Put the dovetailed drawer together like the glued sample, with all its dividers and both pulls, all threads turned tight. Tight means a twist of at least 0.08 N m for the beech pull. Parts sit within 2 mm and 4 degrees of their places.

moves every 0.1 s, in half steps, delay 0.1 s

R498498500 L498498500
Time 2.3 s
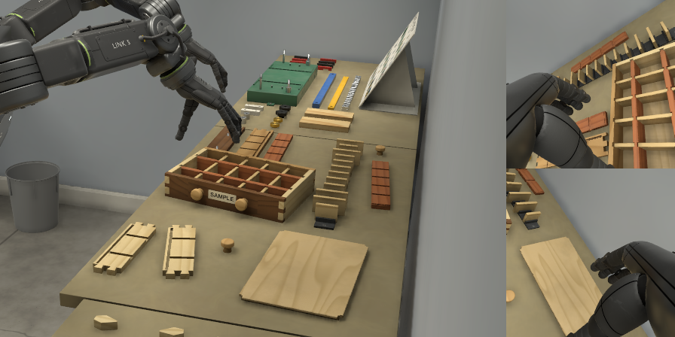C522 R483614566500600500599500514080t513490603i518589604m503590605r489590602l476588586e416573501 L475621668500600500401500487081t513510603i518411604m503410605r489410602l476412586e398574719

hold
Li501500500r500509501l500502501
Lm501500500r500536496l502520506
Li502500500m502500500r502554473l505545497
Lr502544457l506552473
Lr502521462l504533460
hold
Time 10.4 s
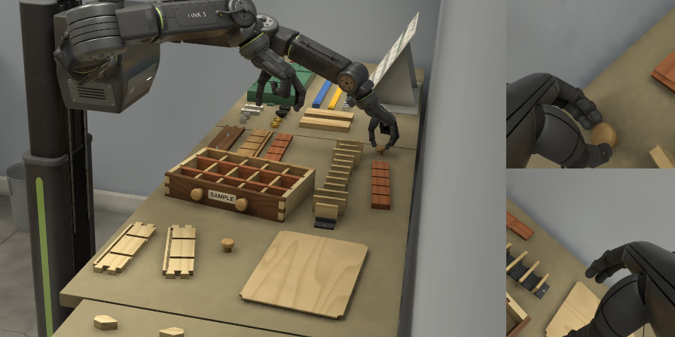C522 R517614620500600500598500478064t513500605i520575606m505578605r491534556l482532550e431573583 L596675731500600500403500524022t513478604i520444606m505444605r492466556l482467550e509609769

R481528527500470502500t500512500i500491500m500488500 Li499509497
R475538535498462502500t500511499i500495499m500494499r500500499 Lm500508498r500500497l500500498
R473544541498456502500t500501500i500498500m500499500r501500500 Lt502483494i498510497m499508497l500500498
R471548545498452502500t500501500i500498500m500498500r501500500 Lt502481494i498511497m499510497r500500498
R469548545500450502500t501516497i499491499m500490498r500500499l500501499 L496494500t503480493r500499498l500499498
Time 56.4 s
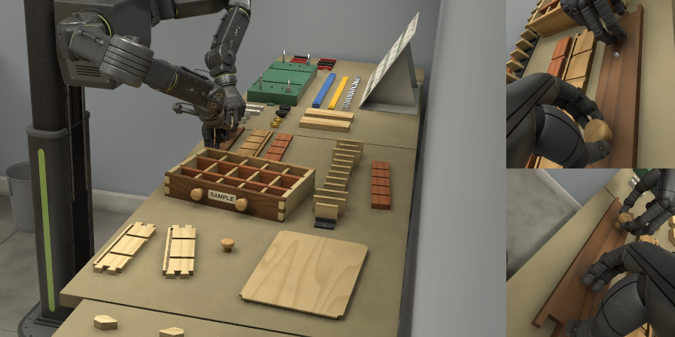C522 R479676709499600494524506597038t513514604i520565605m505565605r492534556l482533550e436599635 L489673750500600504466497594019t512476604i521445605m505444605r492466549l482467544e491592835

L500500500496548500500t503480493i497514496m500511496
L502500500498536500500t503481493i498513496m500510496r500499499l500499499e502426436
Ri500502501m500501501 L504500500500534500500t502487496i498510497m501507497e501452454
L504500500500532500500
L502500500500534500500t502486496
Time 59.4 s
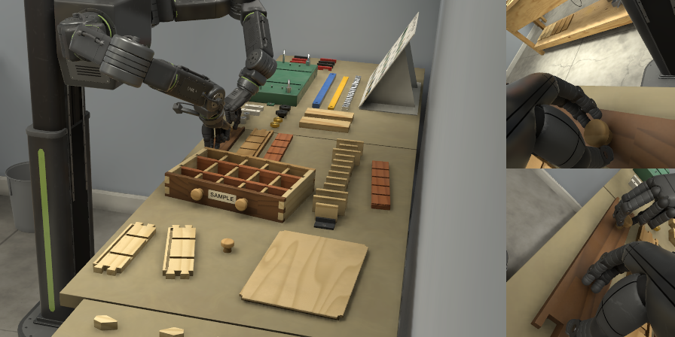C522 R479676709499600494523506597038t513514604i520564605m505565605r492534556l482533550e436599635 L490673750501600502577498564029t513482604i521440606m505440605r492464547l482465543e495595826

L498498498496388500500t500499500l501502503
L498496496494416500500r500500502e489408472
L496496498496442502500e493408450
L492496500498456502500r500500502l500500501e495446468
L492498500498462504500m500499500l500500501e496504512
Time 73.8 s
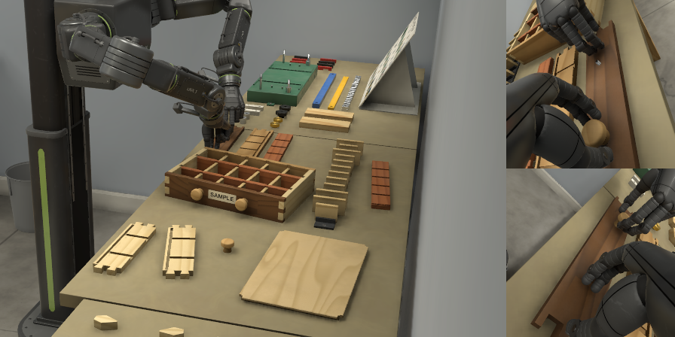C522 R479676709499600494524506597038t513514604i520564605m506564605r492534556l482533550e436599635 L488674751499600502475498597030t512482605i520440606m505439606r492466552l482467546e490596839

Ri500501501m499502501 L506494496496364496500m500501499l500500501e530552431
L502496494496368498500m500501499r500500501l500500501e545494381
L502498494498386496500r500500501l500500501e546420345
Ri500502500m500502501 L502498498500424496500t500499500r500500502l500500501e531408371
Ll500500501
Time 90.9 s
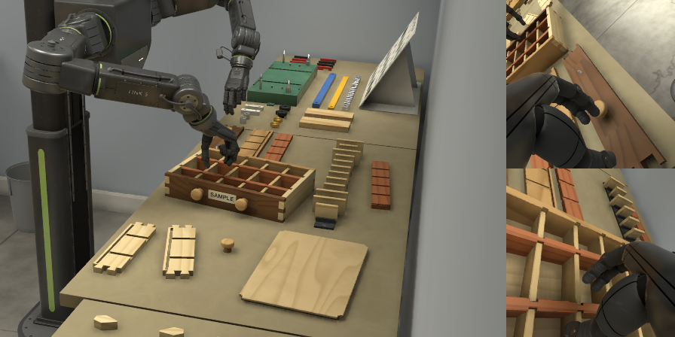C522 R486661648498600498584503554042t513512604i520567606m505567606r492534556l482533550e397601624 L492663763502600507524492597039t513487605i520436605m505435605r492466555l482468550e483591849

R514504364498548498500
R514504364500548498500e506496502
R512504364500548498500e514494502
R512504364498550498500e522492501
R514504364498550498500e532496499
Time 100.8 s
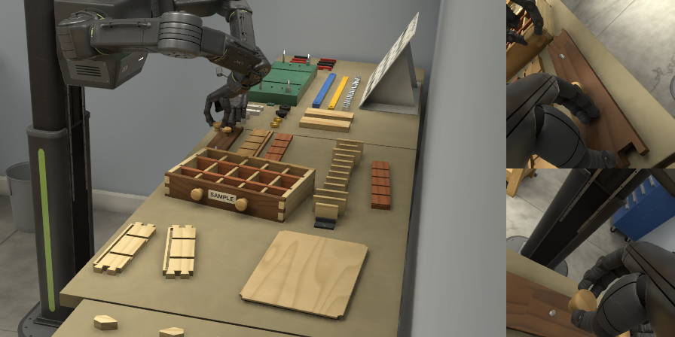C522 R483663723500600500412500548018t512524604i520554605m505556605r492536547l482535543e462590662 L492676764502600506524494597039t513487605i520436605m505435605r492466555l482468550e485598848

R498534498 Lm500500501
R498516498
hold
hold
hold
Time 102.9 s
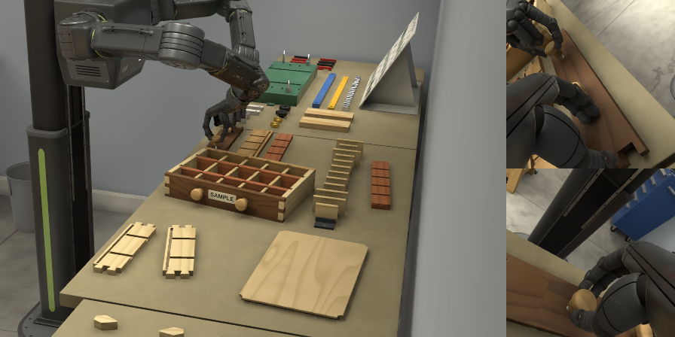C522 R482671722499600501412499548018t513524604i520555605m505556605r492536547l482535543e463596661 L492676764502600506524494597039t513487605i520435605m505435605r492466555l482468550e485598848

Li500495501
Lm500500501
R500502500
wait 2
R500502498500546500500e481494472
R500502498500592500500e452500433
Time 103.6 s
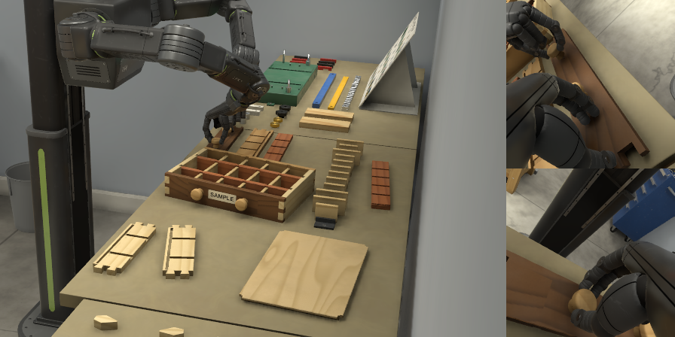C522 R482672722499600502413498549018t513524604i520555605m505556605r492536547l482535543e463597661 L492676764502600506524494597039t513487605i520435605m505436605r492466555l482468550e485598848

R500502496500628498500
R500502494500640498500
R498502494502644500500e428474428 Lm501500501
R500504496502640500500t502523491i498486495m499486494e445454453 Li501496501
R498502498504610500500t503524491i498485495m499484494 Lm501500500
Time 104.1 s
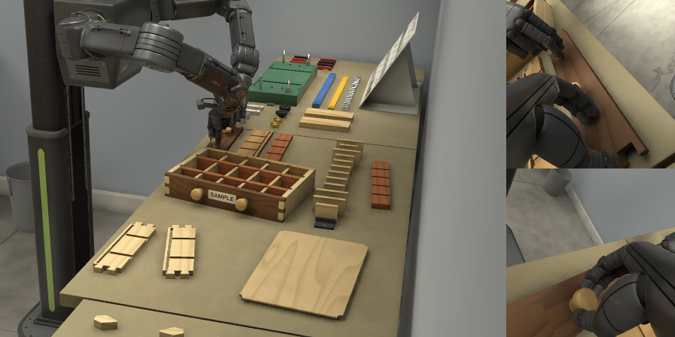C522 R482672721501600500482501598018t512525603i520556605m505557605r492536547l482535543e452594648 L492676764502600506523494597039t513487605i520435605m505435605r492466555l482468550e485598848

R498502500506576498500t503524490i498483494m500483493
R500502498504550500500t502525489 Li501497500
R502502496500540500500e517428544
R496502500500532502500m499484494e511458528
R494502500502530502500
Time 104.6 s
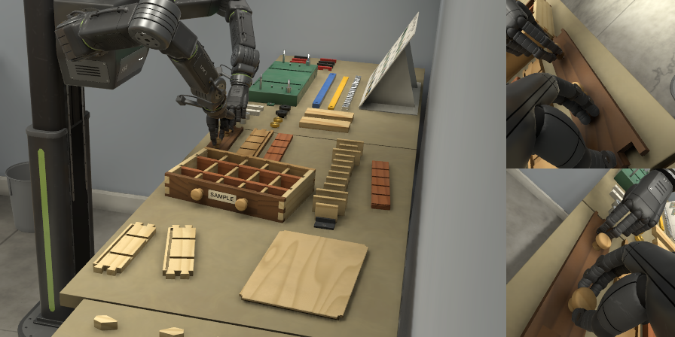C522 R482672722502600500531499595018t513525604i521555605m506557605r492536547l482535543e450581649 L492676764502600506523494597039t513487605i520434605m506436605r492466555l482468550e485598848

R494502500502530500500t503524490i496485495m498485494
R498502496500532500500i497487496 Li500498501
R500502496500534498500t506523491i497488496m499486494
R498504498498558500500
R496504498498594500500t505522492
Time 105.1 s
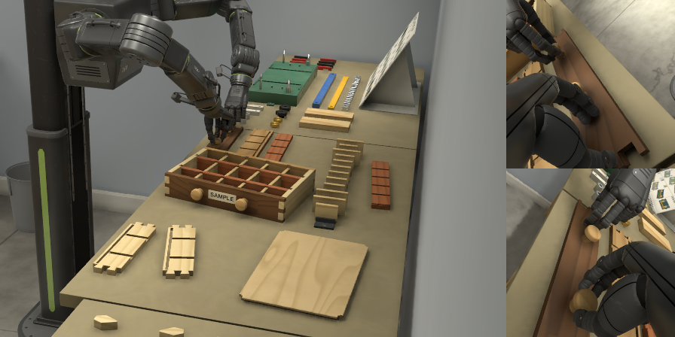C522 R482672722501600501551499586018t511525604i520555605m504557605r492536547l482535543e446589643 L492676764502600506524494597039t513487605i520435605m506436605r492466555l482468550e485598848

R498502498500624500500e498618496
R502502498500642496500t505523491i498486495m500485494e535596529 Li500498501m499499501
R502502502502642496500e576542568
R502502506502636498500t503524490i498484495m500484494e619438623 Le504500494
R504500502500616496500t503525490e622372651
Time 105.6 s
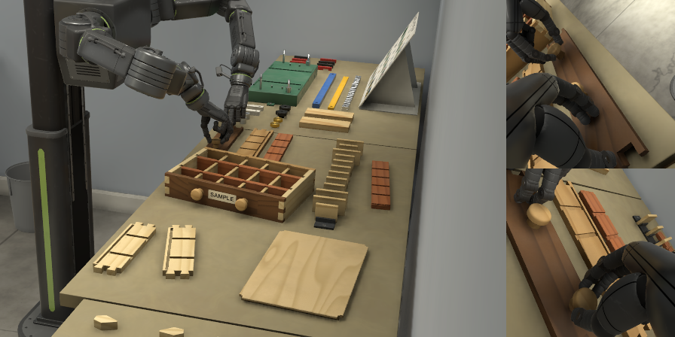C522 R481672722500600499598500519018t513525604i520556605m504556605r492536547l482535543e448607644 L492676764502600506524494597039t513487605i520435606m505436605r492466555l482468550e485598848

R504500498498576496500e585380626 Li501498501
R504500496496540496500
Rt504525490i497486495m501486494 Lm500498500
Rt504524491i498487496m501487495 Li500498500
Rt503523491i498488496m500489495
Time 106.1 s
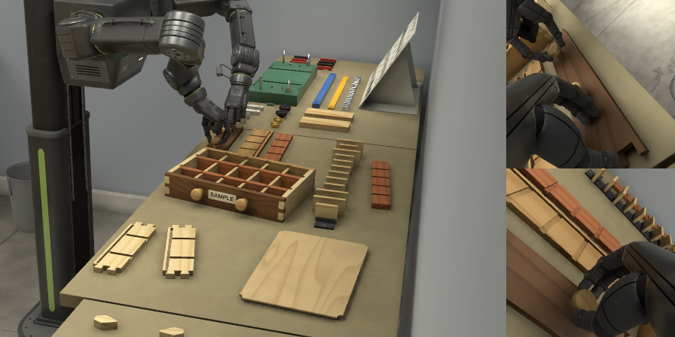C522 R482672722501600499597499477018t513524604i520554605m505555605r492536547l482535543e463590663 L492676764502600506524494597039t513487605i520435606m505435606r492466555l482468550e485598848

Rt502519494i498490497m499491497
R500502498500496500500t500508498i499496499m500496499e498494498
R500502496502486502500t499500500i499500500m501500500e492482494 Lm501499500
R500502496502452502500t500499500i500501500m501501500
R498502496502412502500t500499500i500502500m500502500e446490425
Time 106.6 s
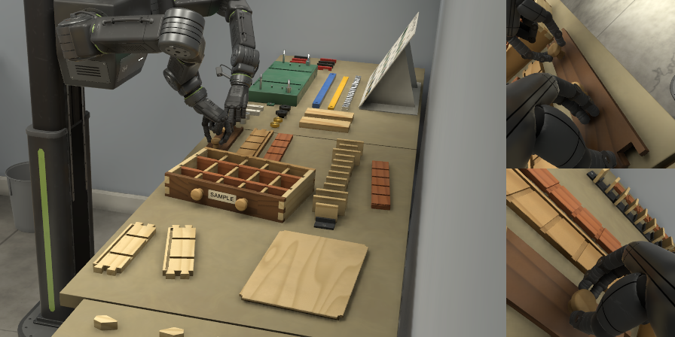C522 R482672722501600499598499481021t513521604i520555605m505556605r492536547l482535543e463589663 L492676764502600506524494597040t513487605i520435605m505434605r492466555l482468550e485598848

R496500496500380502500t500499500i500503500m500503500e419516392 Li500499501m500500501
R494500496500364502500t499498500i500504500m500504500e409528388
R496500496500358500500m500503500e422514414 Li500500501
R498498498502356500500m500501500e455476463 Li500499500
R502494502506384498500 Lm500499500
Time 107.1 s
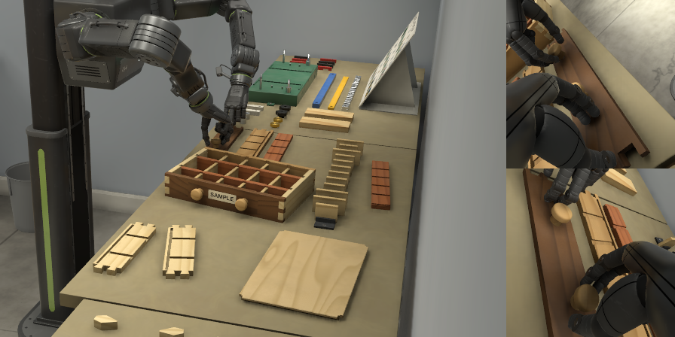C522 R481673721498600497580504560029t513519605i520561605m506561605r492536547l482535543e450590647 L492676763502600506524494597038t513487605i520436606m505436605r492466555l482468550e485598848

R506492504508420496500m500498499
R506492502506452496500e519430545
R502496498502466498500i500498499m500498499e521442547
R502498498500472500500i500499500m500499500e519458539
R502500502500474498500i500499500
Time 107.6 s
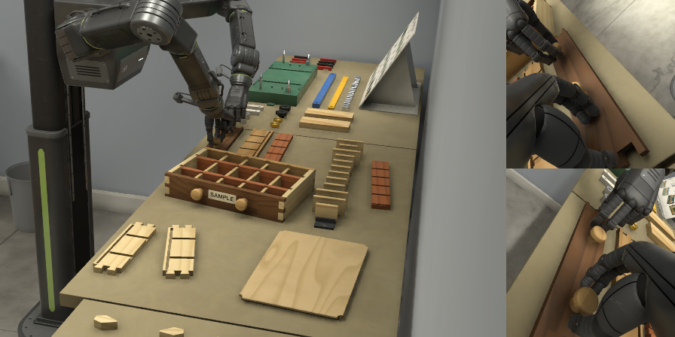C522 R481673722499600499540501592028t512518605i520559605m505560605r492536547l482535543e450578651 L492676764502600506524494597039t513487605i520435605m505435605r492466555l482468550e485598848

R502500502500474498500 Li500500501
R500500500502474500500e476580445
R498498498502472500500r500500501l500500501 Lm500500501
R498498498502472500500m500501500r500500502l500500502e479576459
R500500500500452500500r500500502
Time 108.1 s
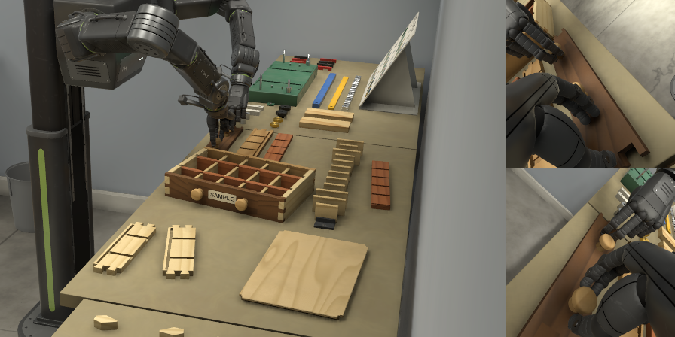C522 R482673722500600500523500597028t512518605i520559605m505559605r492536547l482535543e449585647 L492676763502600506524494597038t513487605i520436605m505436605r492466555l482468550e485598848

R500500500498418500500
R500500500500386502500r500499501
R498498502502366502500l500499501
R498498504504360502500e568538568
R496498504502356502500m500499500e576506590 Lm500498501
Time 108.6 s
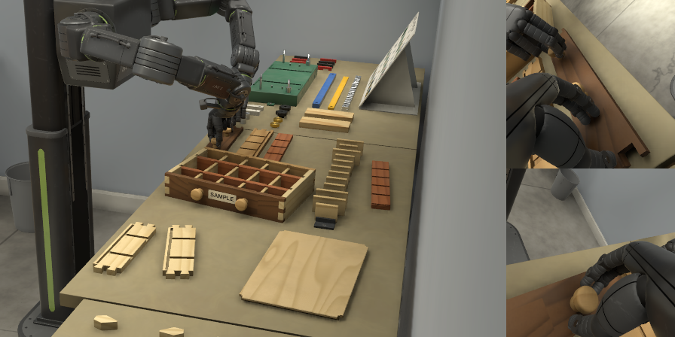C522 R482673721500600499459501591029t512518605i520560605m505561605r492535549l481534545e451601646 L492676763502600506524494597038t513487605i520436605m505436605r492466555l482468550e485598848

R498498504502380502500e568482588
R498498502500424500500r500500502l501500501
R500498500500464500500i500501500r500500503 Li499499500m500498500
Rr500500503l500500501
Rm500501500r500500503l500500501
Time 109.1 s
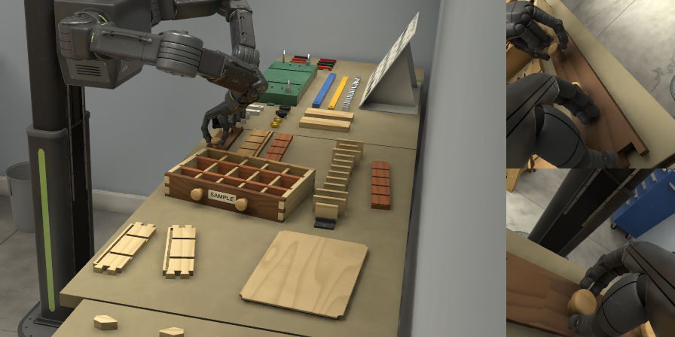C522 R482672722500600500413500549028t512518605i520559605m505560605r492535552l482534546e462600660 L492676764502600506524494597039t513487605i520435605m505435605r492466555l482468550e485598848

Rl500500501
Rt500503500i500498500m500498500r500499503l501499504
Rt500505500i500496500m500496500 Li500500501
R498500500t500505500m500496500
Rt500505500i500496500m500496500
Rt501507498m500497499
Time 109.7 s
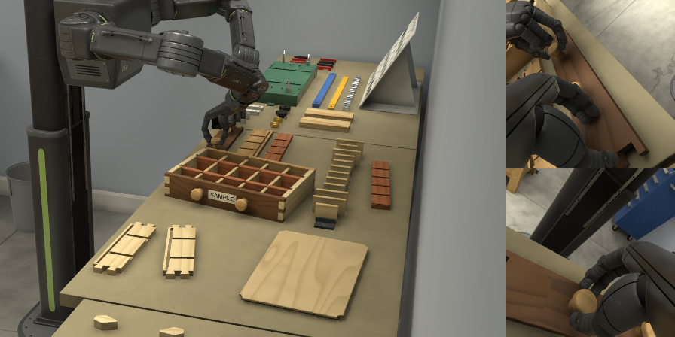C522 R482672722500600500412500548023t513521605i520557605m505557605r492533556l482533550e462600660 L492676764502600506524494597039t513487605i520435605m505435605r492466555l482468550e485598848

Rt502524491i498490497m499490496r500500498l500500498
R500500500500508500500t505537481i497483493m499483492 Li499501501m500499501
R500500500498544500500t505538481i497482493m499482492r500500497
R500500500498588498500i498482493l501500498e461490447
R502500498500622498500t504535482r500500498
R502500498502638498500t503533484i499484494m500484493r500500498l501500498e436466430
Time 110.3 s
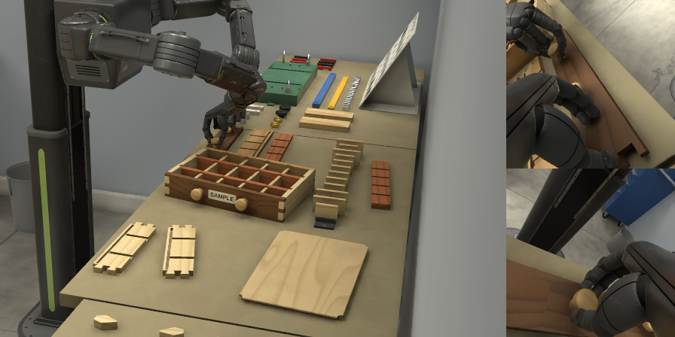C522 R482673722500600499424501565018t513524604i519555605m505556605r492533553l482533548e460600656 L492676763502600506524494597038t513487605i520436606m505436605r492466555l482468550e485598848

R502500496502642500500t502529487i498486495m500485494r500500498l500500498
R502500498502638498500t501525490i498488496m500488495r500500498l500500498e455430467 Lm501498500
R500500498502612500500t501523491i497489496r500500498l500500498 Li501500500
R500498500504582498500t501521492r500500498 Li501500500
R502500498504560498500r500501498l500501499e515406550
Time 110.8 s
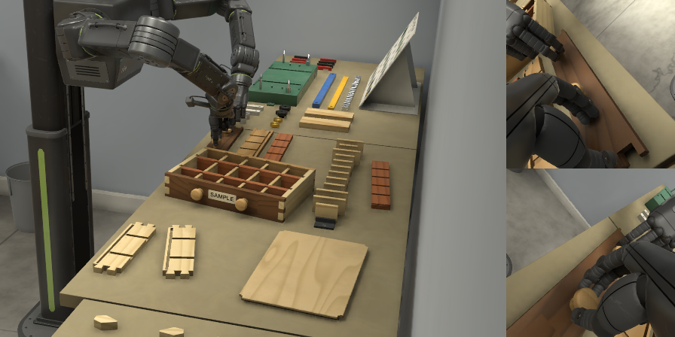C522 R482673722500600498508502600018t513525604i521556605m505557605r492533550l482533545e450589646 L492676764502600506523494597039t513487605i519435606m505435606r492466555l482468550e485598848

R494500504502544502500t501523491i498487496l500501499e509450528
R494500502502540502500t501525490i498486496m500486495e481534470
R496500500500540500500t501526489m500486494r500501499l500501499e462586437 Li500501500
R500500496500546498500t503527489i499488496e456606433
R500500496498572498500t505526490i499489496m500486495 Lm499498501
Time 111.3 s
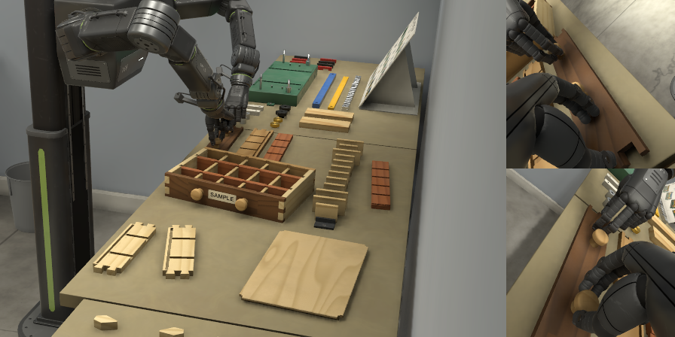C522 R481673722499600500542500591018t510524604i519554605m505556605r492534548l482534544e448585646 L492676764502600506524494597039t513487605i520435605m506435605r492466555l482468550e485598848

R502500496498604498500t505524491r499501499
R504500498498632498500i498490497m500486495
R506498498500644496500t505522492e537588533
R506498498500640496500r500501500l500501500e572538566
R504500502500628496500t503521492e609440609 Le504504494
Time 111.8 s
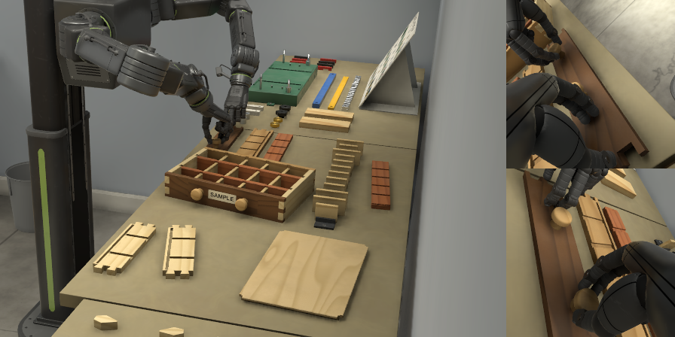C522 R481673722498600499590502543019t512525604i521555605m506557605r491535547l482535543e445607641 L492676764502600506524494597039t513487605i520435605m505435605r492466555l482468550e485598848

R504500500498606496500m499488495e612378633
R504498496498570496500t502520493i498490497e577386606
Rt504520493i498491497
Rt504521493 Li500501501
hold
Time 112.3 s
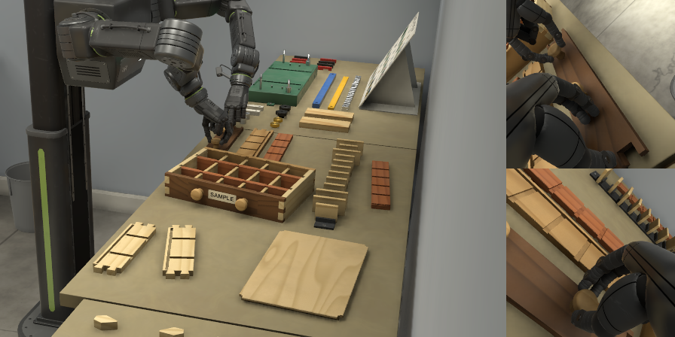C522 R482673723500600501598500478019t512524604i520554605m506556605r492536547l482536543e462593660 L492676764502600506524494597039t513487605i520434605m505435605r492466555l482468550e485598848

Li501502501
R500500496498500500500t501519494i498492498m499491497 Li501502500
R500500498498494500500t500508498i499497499m500497499e500490502
R500500498498486500500t499500500i500501500m500501500e498480502
R498500496500452500500t499499500m501502500 Li500502500
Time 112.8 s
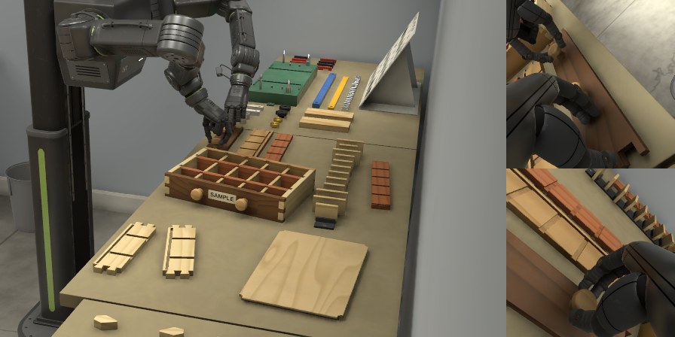C522 R482673722500600500597500477020t515523605i520555605m505555605r492536547l482536543e463592662 L492676764502600506523494597039t513487605i520435605m505435605r492466555l482468550e485598848

R496500498500412500500t499499500i500502500m500502500e450480435
R496500496500380502500t499499500i500502500m500503500e423500404
R496500496500364500500t499498500i500503500m500503500e411518396
R496500496500356500500m500502500e422508416
R498498498502356500500i500501500m500500499e455476463
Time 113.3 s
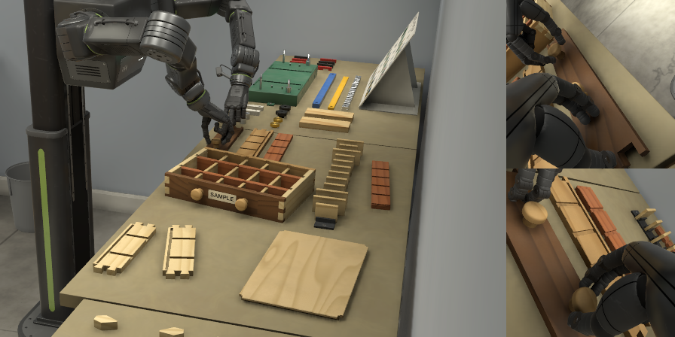C522 R482673722498600499594502534026t514520605i520559605m505559605r492536547l482536543e453589650 L492676763502600506523494597039t513487605i520435605m505435605r492466555l482468550e485598848

R502494500504382498500m500499500e488448504
R506492504508420496500
R506492504506450496500m500497500
R502496500502464498500m500497499e523434551
R502498500500470498500i500499500m500499500e519458539
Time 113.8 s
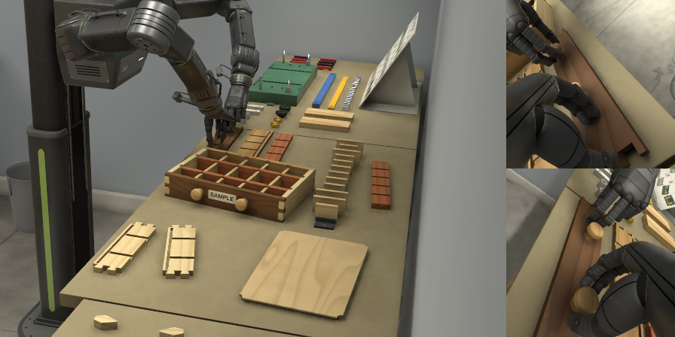C522 R482673722499600499546501589028t514519605i520560605m505560605r492536547l482536543e450581649 L492676763502600506524494597039t513487605i520435605m505436605r492466555l482468550e485598848

R504500502500472498500
R502500502500472500500 Li500502501
R498500500502470500500
R498498498502470502500t500499500r500499501l500499501
R498498498500462500500 Li500502500
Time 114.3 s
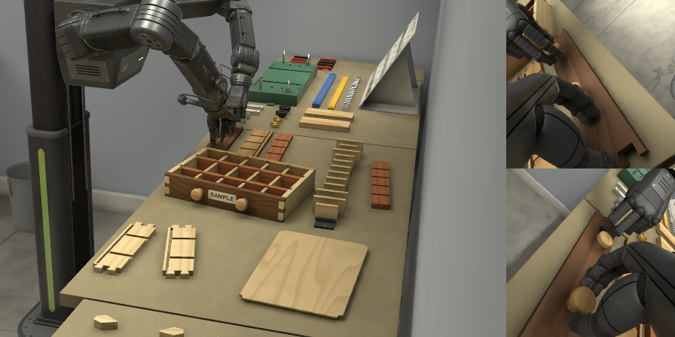C522 R482673722500600499527501596028t514519605i520559605m505559605r492536547l482536543e450583649 L492676763502600506523494597039t513487605i520436606m505435605r492466555l482468550e485598848

R500500500500432500500
R500500500500398500500r500500501
R500500502502372502500e541576531
R498498502502360502500
R496498504502358502500m500500499e570530576
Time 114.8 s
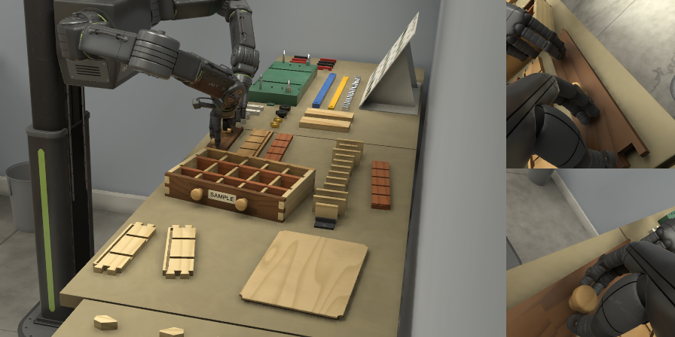C522 R482673721500600498475502597029t513518605i521560606m505559605r492535549l481535544e451599646 L492676763502600506523494597038t513487605i520436605m505436605r492466555l482468550e485598848

R496498504502368502500i500499499e570500588 Le504504494
R498498504500406502500
R498498502500448502500r500500501l500500501
Ri500501501m500500501l501499502
Rt499501500m500501501r500500502l501499503 Lm500498500
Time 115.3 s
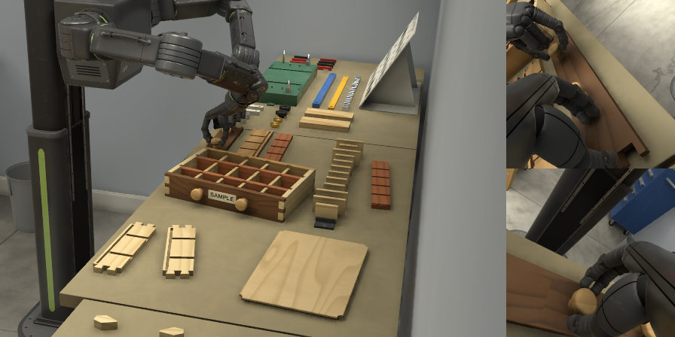C522 R482673722500600500414500550029t513518605i520559605m505559604r492535549l481535544e462601660 L492676764502600506524494597039t513487605i520435605m505435605r492466555l482468550e485598848

hold
R500500500t499502500i499499500m500500501r500499505l500499504
Rt500506500i499494500m500495500
Rt500506500
Rt500505500i500495500m500494500
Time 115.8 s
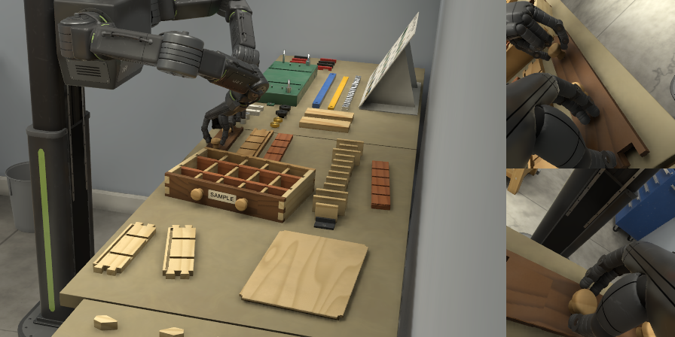C522 R482673722500600500412500548026t513520605i520558606m505559606r492534554l482533549e463601660 L492676764502600506523494597039t513487605i520435605m505435605r492466555l482468550e485598848

Rt500509497i500496498m500497498
Rt502522492i499490496m499491496r500500498l501501498 Lm500498501
Rt503529488i498487495m499488494
R500498500500528498500i498486495m499487494r500500498e490494484
R500498500500572498500t503531486i498484495m500485494r500500498l500500498
R500498498500612498500r500500498e448480433
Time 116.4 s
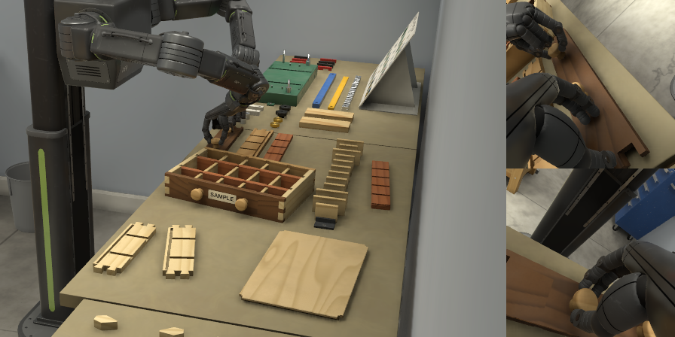C522 R482673722500600499414500551019t513524604i520555605m505556605r492534553l482534548e462600660 L492676763502600506524494597039t513487605i520435605m505435605r492466555l482468550e485598848

R500498498500634498500t503530487i497485495m500486494r500500498l500500498
R502498498502642500500t503527488i497486495m499486494r500500498l500500498e438456438
R502500498502642498500t502524490i497488496m499488495r500500498e447440455
R502498500502624498500t502521492i498489496m500490496r500500498l500501498
R500498500504592498500t501519493r500500498
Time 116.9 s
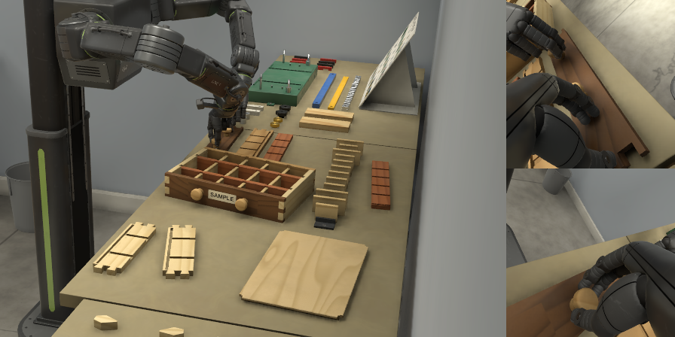C522 R482673722500600498484502599018t513525604i521555605m505557605r492534550l482534545e451593647 L492676763502600506523494597039t513487605i520435605m505435605r492466555l482468550e485598848

R500498500504566498500r500501498l500501498e509412540 Lm501497501
R498498502502548500500m500489496e515424546
R492498504502540502500t501521492e492504490
R494498502502538502500t501522491i497488496m499488495r499501499e469570447
R498498498500542500500t503524490
